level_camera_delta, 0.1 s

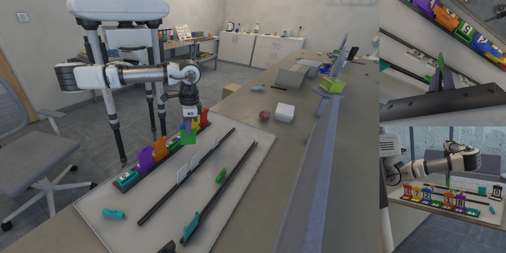R 2 389 543, 0 100 0, -12 0 99, 7. Base. Camera 567, 1 56 83, 100 -2 0

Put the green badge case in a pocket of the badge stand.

R483505524501462500497 B500500500
